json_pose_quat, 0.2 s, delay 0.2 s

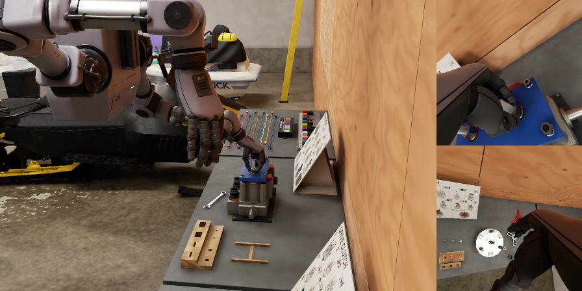R 377 -456 1452, -40 23 -89, 71 -54 -46, 96, tips 15 -12 123, 26 105 124, 5 106 125, -16 106 122, -40 102 103. L 402 524 994, 0 1 -100, -99 -14 0, 15, tips 15 -31 124, 22 -62 125, 5 -59 125, -11 -40 64, -27 -38 58. Base. Camera 574 -1330 1753, -16 93 -33, 99 16 -2
{"right": {"position": [0.377, -0.456, 1.452], "rotation": [0.199, -0.867, -0.438, 0.129], "gripper": 0.096, "thumb": [0.015, -0.012, 0.123], "index": [0.026, 0.105, 0.124], "middle": [0.005, 0.106, 0.125], "ring": [-0.016, 0.106, 0.122], "little": [-0.040, 0.102, 0.103]}, "left": {"position": [0.402, 0.524, 0.994], "rotation": [0.001, -0.755, 0.655, 0.003], "gripper": 0.015, "thumb": [0.015, -0.031, 0.124], "index": [0.022, -0.062, 0.125], "middle": [0.005, -0.059, 0.125], "ring": [-0.011, -0.040, 0.064], "little": [-0.027, -0.038, 0.058]}, "base": [0.000, 0.000, 0.000]}

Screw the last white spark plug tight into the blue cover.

{"left": {"position": [0.402, 0.524, 0.995], "rotation": [0.003, -0.607, 0.795, -0.003], "gripper": 0.028, "thumb": [0.015, -0.025, 0.124], "index": [0.023, -0.068, 0.125], "middle": [0.005, -0.069, 0.126], "ring": [-0.011, -0.040, 0.066], "little": [-0.027, -0.038, 0.059]}}
